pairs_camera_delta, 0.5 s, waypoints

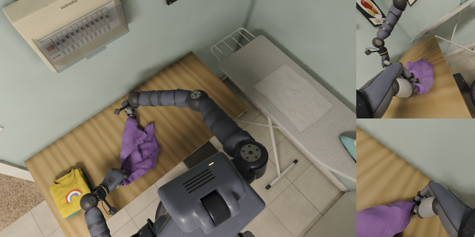R -262 -17 1322, 8 64 77, -65 -55 52, 0, tips 15 37 125, 21 51 126, 3 46 124, -13 47 122, -28 49 110. L -257 290 1177, 23 12 96, -52 86 2, 0, tips 13 -42 125, 22 -49 125, 6 -52 126, -13 -48 122, -27 -49 109. Base. Camera 1266, 0 -38 -92

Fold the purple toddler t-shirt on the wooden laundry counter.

R: position x=-2 y=-2 z=+3 grip=+23 thumb thumb_x=+0 thumb_y=-17 thumb_z=+0 index index_x=+1 index_y=+22 index_z=+0 middle middle_x=-1 middle_y=+29 middle_z=+3 ring ring_x=-1 ring_y=+28 ring_z=+1 little little_x=-2 little_y=+25 little_z=+1 | L: position x=+0 y=+0 z=+0 rotation rx=+0.0 ry=+0.0 rz=-0.1 thumb thumb_x=+7 thumb_y=-35 thumb_z=-19 index index_x=-3 index_y=+21 index_z=-11 middle middle_x=-1 middle_y=+11 middle_z=-6 ring ring_x=+0 ring_y=+1 ring_z=-1 little little_x=+0 little_y=+0 little_z=+0
